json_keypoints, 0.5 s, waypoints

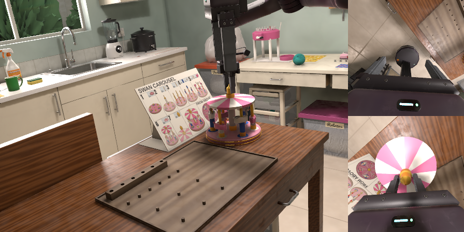R 489 -628 211, 0 0 -100, -52 85 0, 39. L 444 159 478, 0 0 -100, 21 -98 0, 110. Base. Camera 399 797 586, 23 -92 -31, -97 -20 -13
{"right": {"points": [488.6, -627.6, 331.4, 503.9, -652.6, 211.4, 473.3, -602.6, 211.3]}, "left": {"points": [444.5, 158.7, 597.9, 457.7, 95.5, 477.7, 430.6, 222.7, 478.2]}, "base": [0.0, 0.0, 0.000]}

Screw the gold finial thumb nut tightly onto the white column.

{"right": {"points": [489.7, -627.1, 331.9, 499.8, -643.6, 211.9, 479.6, -610.7, 211.8]}, "left": {"points": [444.3, 158.6, 597.9, 457.6, 95.5, 477.7, 430.5, 222.6, 478.2]}, "base": [0.0, -0.1, 0.000]}
